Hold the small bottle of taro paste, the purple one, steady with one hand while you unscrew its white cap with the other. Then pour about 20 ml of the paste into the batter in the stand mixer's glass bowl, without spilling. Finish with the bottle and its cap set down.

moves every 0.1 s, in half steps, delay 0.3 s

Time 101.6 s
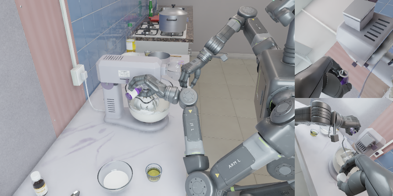C532 R545622473485598491409483461018t515530624i524562625m507563625r490543556l478542551e627559542 L484606439412544518535585460017t519473624i516442625m503439626r488439621l473446609e540648354

L503494500486500515500
L503492500488500513500
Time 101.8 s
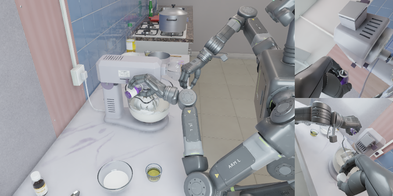C532 R545622473485598491409483461018t515530624i524562625m507563625r490543556l478542551e627559542 L483606440411542517531584455017t519473624i516442625m503439626r488439621l473446609e539647353

Rt502523492m500489495 L503492500489500512500
L504492498490500510500
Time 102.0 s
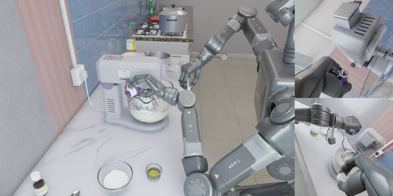C532 R545622473485598491409483461018t515530624i524562625m506563625r490543556l478542551e627559542 L483606440408537515526583450017t519473624i516442625m503439626r488439621l473446609e539647351

L502494497491500508500
L501494498494502508500
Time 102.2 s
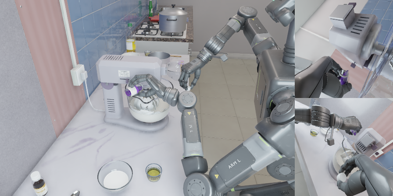C532 R545622473485598491409483461017t517530624i525562625m505561624r490543556l478542551e627559542 L484605440406533513521581446017t519473624i516442625m503439626r488439621l473446609e538646350

L501496498495500506500
Rt500523492
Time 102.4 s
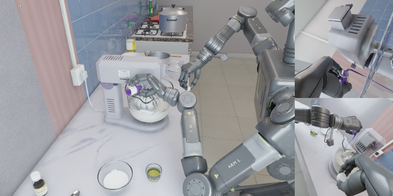C532 R545622473485598491409483461017t517530624i525562625m505562625r490543556l478542551e627559542 L484605440405530511518580443017t519473624i516442625m503439626r488439621l473446609e538645350

hold
hold
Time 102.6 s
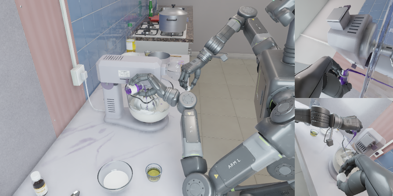C532 R545622473485598491409483461017t517530624i525562625m505562625r490543556l478542551e627559542 L484604440405527511516579441017t519473624i516442625m503439626r488439621l473446609e537645349

hold
hold
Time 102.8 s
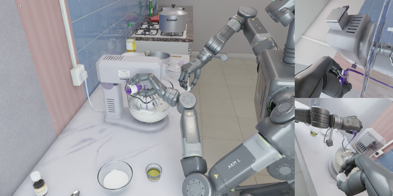C532 R545622473485598491409483461017t517530624i525562625m505562625r490543556l478542551e627559542 L484604440404527511516579441017t519473624i516442625m503439626r488439621l473446609e537645349

hold
hold
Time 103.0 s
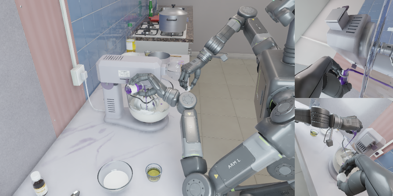C532 R545622473485598491409483461017t516530624i525562625m505562625r490543556l478542551e627559542 L484604440404527511516579441017t519473624i516442625m503439626r488439621l473446609e537645349

hold
hold
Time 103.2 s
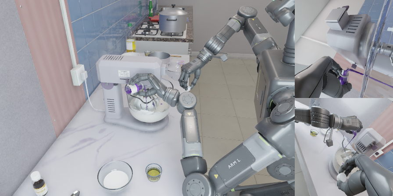C532 R545622473485598491409483461017t516530624i525562625m505562625r490543556l478542551e627559542 L484604440404527511516579441017t519473624i516442625m503439626r488439621l473446609e537645349

Rt500523492
hold
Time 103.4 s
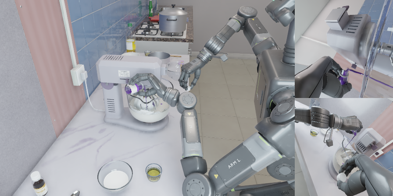C532 R545622473485598491409483461017t516530624i525562625m505562625r490543556l478542551e627559542 L484604440404527511516579441017t519473624i516442625m503439626r488439621l473446609e538645349

hold
hold
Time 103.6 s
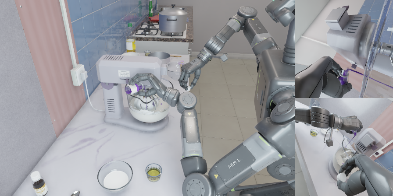C532 R545622473485598491409483461017t516530624i525562625m505562625r490543556l478542551e627559542 L484604440404527511516579441017t519473624i516442625m503439626r488439621l473446609e538645349

hold
hold
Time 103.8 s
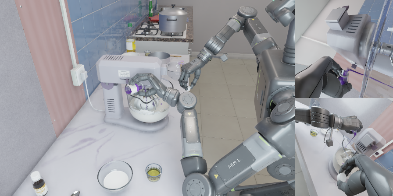C532 R545622473485598491409483461017t516530624i525561625m505562625r490543556l478542551e627559542 L484604440404527511516579441017t519473624i516442625m503439626r488439621l473446609e538645349

hold
hold
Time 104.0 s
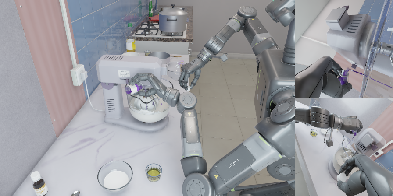C532 R545622473485598491409483461017t515530624i525561625m505562625r490543556l478542551e627559542 L484604440404527511516579441017t519473624i516442625m503439626r488439621l473446609e538645349

hold
hold
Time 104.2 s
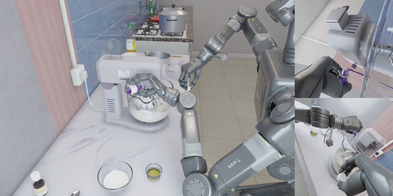C532 R545622473485598491409483461017t515530624i525561625m505562625r490543556l478542551e627559542 L484604440404527511516579441017t519473624i516442625m503439626r488439621l473446609e538645349

hold
hold
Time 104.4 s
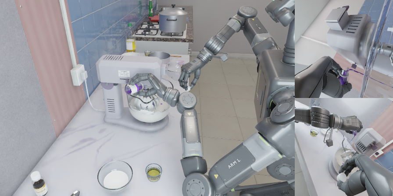C532 R545622473485598491409483461017t515530624i525561625m505562625r490543556l478542551e627559542 L484604440404527511516579441017t519473624i516442625m503439626r488439621l473446609e538645349

hold
hold
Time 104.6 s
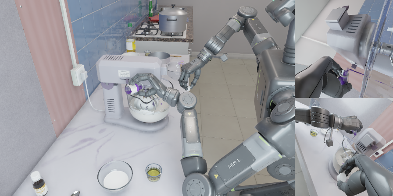C532 R545622473485598491409483461017t515530624i525561625m505562625r490543556l478542551e627559542 L484604440404527511516579441017t519473624i516442625m503439626r488439621l473446609e538645349

hold
hold
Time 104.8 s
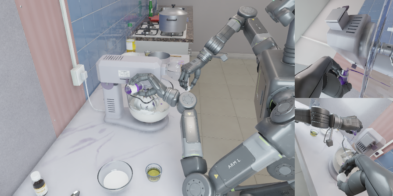C532 R545622473485598491409483461017t515530624i525561625m505562625r490543556l478542551e627559542 L484604440404527511516579441017t519473624i516442625m503439626r488439621l473446609e538645349

Rt500523492i497488496m501489496
hold
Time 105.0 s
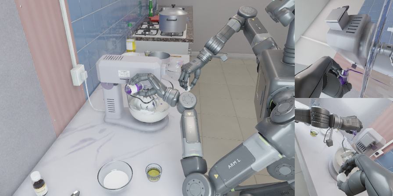C532 R545622473485598491409483461017t515530624i525561625m505562625r490543556l478542551e627559542 L484604440404527511516579441017t519473624i516442625m503439626r488439621l473446609e538645349

hold
hold
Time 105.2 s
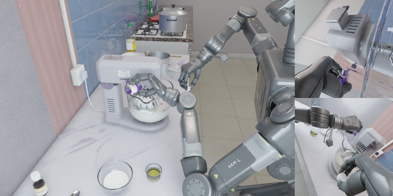C532 R545622473485598491409483461017t515530624i525561625m505562625r490543556l478542551e627559542 L484604440404527511516579441017t519473624i516442625m503439626r488439621l473446609e538645349

hold
hold
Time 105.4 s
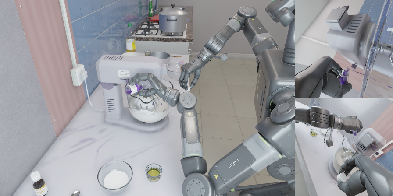C532 R545622473485598491409483461017t514530624i525561625m506563625r490543556l478542551e627559542 L484604440404527511516579441017t519473624i516442625m503439626r488439621l473446609e538645349

Rt504523492m499487494
hold
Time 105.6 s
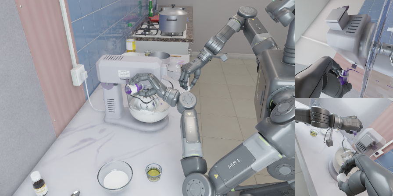C532 R545622473485598491409483461017t513530624i525561625m507563626r490543556l478542551e627559542 L484604440404527511516579441017t519473624i516442625m503439626r488439621l473446609e538645349

hold
L500502497509500492500e499500502
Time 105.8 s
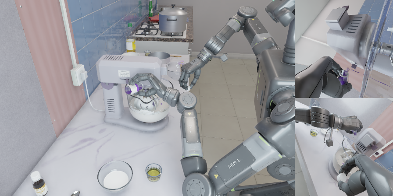C532 R545622473485598491409483461017t513530624i525561625m507563626r490543556l478542551e627559542 L484604440404527511516579441017t519473624i516442625m503439626r488439621l473446609e538645349

L498504496519500482500
L499504494525500474500
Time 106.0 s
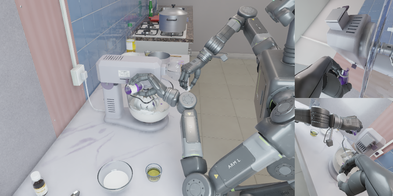C532 R545622473485598491409483461017t513530624i525561625m506563625r490543556l478542551e627559542 L484604440404527511516579441017t519473624i516442625m503439626r488439621l473446609e538645349

L501504496527500470500
Rt505523492 L502498497529500472500
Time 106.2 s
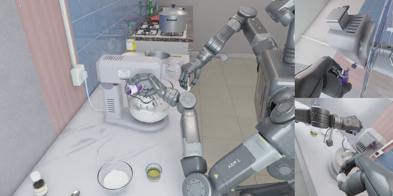C532 R545622473485598491409483461017t514530624i525561625m506563625r490543556l478542551e627559542 L484605440405528511517580442017t519473624i516442625m503439626r488439621l473446609e537645349

L501492498528500473500
L501488498524500475500
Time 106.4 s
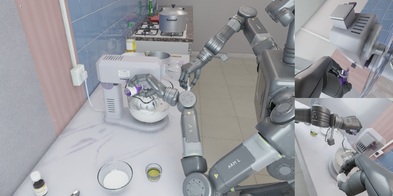C532 R545622473485598491409483461017t514530624i525561625m506563625r490543556l478542551e627559542 L483606440408536514524583449017t519473624i516442625m503439626r488439621l473446609e538646351

R500500500500502500500 L500488497521500478500
R498502509498506499500 L501490496520500480500
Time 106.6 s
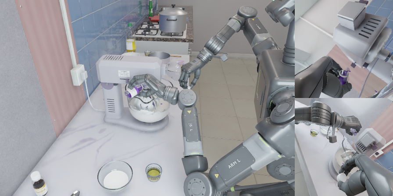C532 R545622473485598491409483461017t514530624i525561625m506563625r490543556l478542551e627559542 L484606440412544518533584458017t519473624i516442625m503439626r488439621l473446609e540647354

R496506519498512496500e507518508 L500492493520500480500e500500513
R492508531499520494500e506528509 L494490468520500480500e497498488
